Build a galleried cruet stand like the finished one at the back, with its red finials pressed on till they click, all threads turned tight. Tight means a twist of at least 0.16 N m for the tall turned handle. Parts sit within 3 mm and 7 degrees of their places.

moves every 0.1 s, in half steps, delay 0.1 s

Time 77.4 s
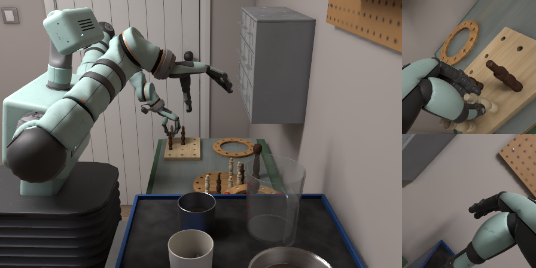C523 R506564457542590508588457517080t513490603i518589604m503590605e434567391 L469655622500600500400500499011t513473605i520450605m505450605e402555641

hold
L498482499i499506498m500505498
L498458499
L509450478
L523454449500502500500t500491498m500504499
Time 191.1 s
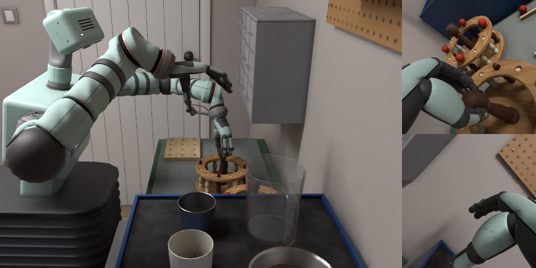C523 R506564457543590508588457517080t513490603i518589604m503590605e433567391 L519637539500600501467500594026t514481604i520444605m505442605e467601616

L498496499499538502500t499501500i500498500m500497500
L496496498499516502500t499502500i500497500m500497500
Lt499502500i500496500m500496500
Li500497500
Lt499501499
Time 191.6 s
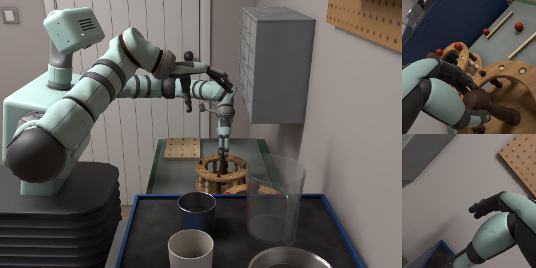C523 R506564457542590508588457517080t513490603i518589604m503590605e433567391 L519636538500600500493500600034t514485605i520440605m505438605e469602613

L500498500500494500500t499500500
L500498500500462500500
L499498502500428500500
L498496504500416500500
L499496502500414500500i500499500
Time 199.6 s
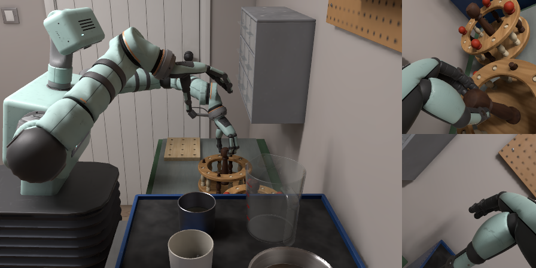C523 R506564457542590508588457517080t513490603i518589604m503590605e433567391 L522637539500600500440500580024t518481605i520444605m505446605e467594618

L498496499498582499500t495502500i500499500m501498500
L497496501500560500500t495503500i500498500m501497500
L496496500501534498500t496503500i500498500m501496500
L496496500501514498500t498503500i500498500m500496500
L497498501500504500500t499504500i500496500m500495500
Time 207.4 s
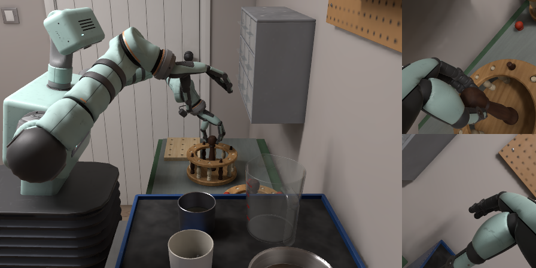C523 R506564457542590508589457517080t513490603i518589604m503590605e433567391 L511637561500600500400500505024t513479604i520443606m505443605e456584630

L496500498
hold
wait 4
L497498501t501483495i499510497m500508497
Lt500499500i500501500m500501500
Lt500501500i500499500m500499500
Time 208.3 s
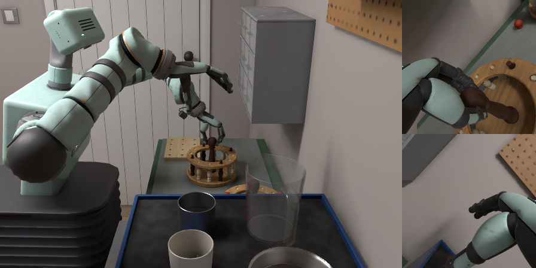C523 R506564457542590508588457517080t513490603i518589604m503590605e433567391 L511638561500600500400500505025t513480604i520443606m505443605e456585630

Lt500501500i500498500m500498500
Lt500501500i499498500m500498500
Lt500502500i499497500m500498500
Lt500507500i499492500m500492500
Lt500506500i500494500
Lt500504500i501496499m500496500
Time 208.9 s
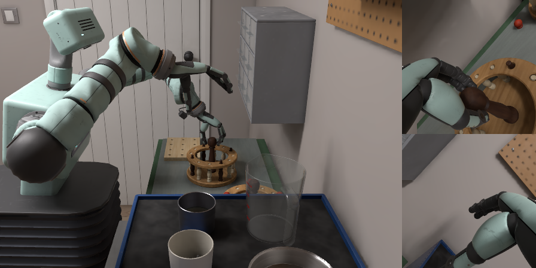C523 R506564457542590508588457517080t513490603i518589604m503590605e433567391 L511638561500600500400500505039t513486605i519435606m505435605e456585630

Lt500501500i501500499
Lt500499500
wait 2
L498474499
L498448499
L506428492
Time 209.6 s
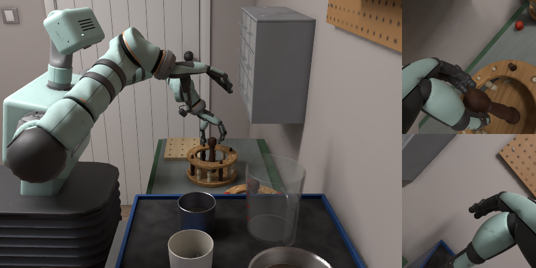C523 R506564457542590508588457517080t513490603i518589604m503590605e434567391 L511633561500600500400500505039t513486605i520435605m505434605e455582630

L516426481t500497500i500502500m501503500
L535466459t500496499m500502499
L553512441t501485497i499507499m500507498
L560540436t500498500i500501500m500501500
L559554438t501488498i499506499m500507499e554536431
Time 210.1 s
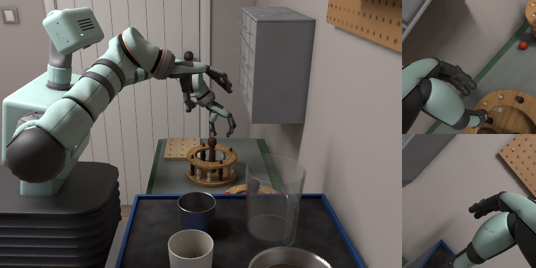C523 R506564457542590508589457517080t513490603i518589604m503590605e434567391 L522629549499600500400499505025t513477603i520440605m505439604e466582618

L557556439t500506501i500499500m500499501
L552556439i500499501
L551558440
L556560440
L556558440499498497500
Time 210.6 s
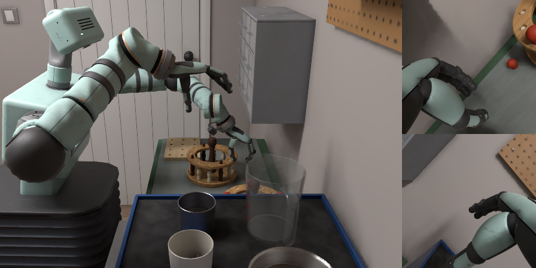C523 R506564457543590508588457517080t513490603i518589604m503590605e433567391 L537645532499600500400499505032t513483604i520438606m505439605e477593598

L554558439
L552556443
L548552448
L537540460
L524526474
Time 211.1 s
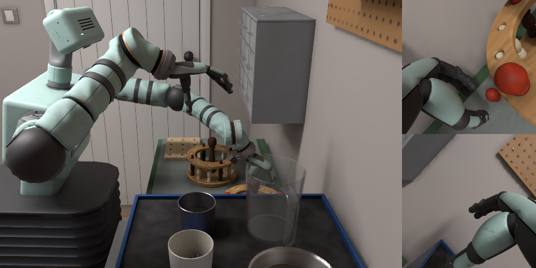C523 R506564457542590508589457517080t513490603i518589604m503590605e433567391 L551659516499600500400499504032t513483604i520438606m505438605e479603574

L511512487
hold
hold
hold
L498498504500510500500
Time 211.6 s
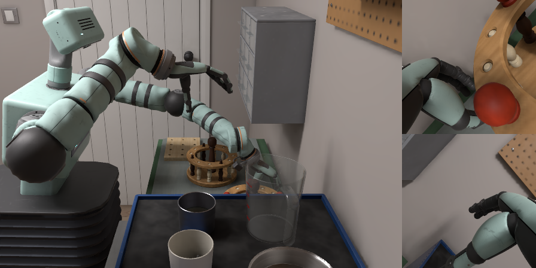C523 R506564457542590508588457517080t513490603i518589604m503590605e433567391 L553661515500600500400500504032t513483604i520438606m505438605e479604570

L498500504500522500500
L497498501500528500500
L496498503498530499500
L496498503498528499500
L496498503500522500500
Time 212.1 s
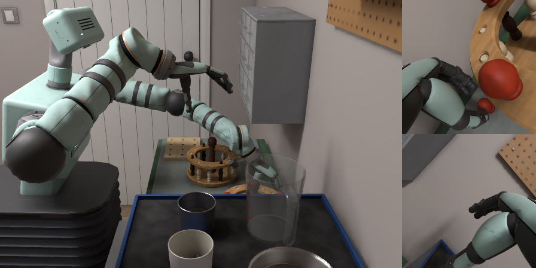C523 R506564457542590508588457517080t513490603i518589604m503590605e433567391 L553662515500600500404500529032t513483604i520438606m505438605e479605574

L497498501500512500500
L497496501
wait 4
L496496503
hold
hold
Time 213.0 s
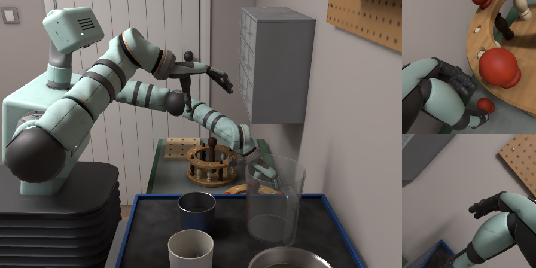C523 R506564457542590508588457517080t513490603i518589604m503590605e433567391 L553662515500600500406500534032t513483604i520438606m505438605e479605575

L496508505
L496520505t500497500i500504499m500502500
L498522504t500495500i500506499m500505500
L498520504
L496510503t500496500i500504500m500505500
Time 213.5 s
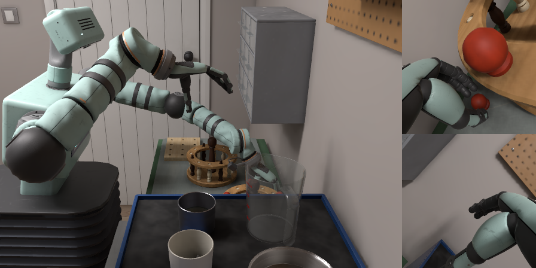C523 R506564457542590508588457517080t513490603i518589604m503590605e433567391 L553667515500600500406500534024t513479604i520443605m505442605e478608574

Lt500497500i500503500m500505500
Lt500497500i500503500m500505500
Lt500497500i500504500m500505500
Lt500501500i500504500m500505500
Lt500499500i500499500m500501500
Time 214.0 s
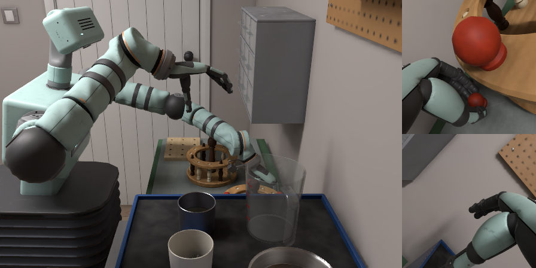C523 R506564457542590508588457517080t513490603i518589604m503590605e433567391 L553667515500600500406500534018t513478605i520447605m505448606e478608574

Lt500494499i500500499m500502499
Lt501488497i500502499m500502498
Lt501488497i499504499m500504498
Lt500489497i499505499m500505498
Lt500491498m500506498
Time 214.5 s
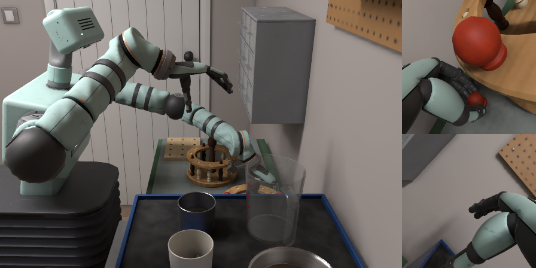C523 R506564457542590508588457517080t513490603i518589604m503590605e433567391 L553667515500600500406500534016t514475604i520446605m505447605e478608574

L496494503
L494474508e506484512
L489454519500498500500
L475450548
L462450575500496500500
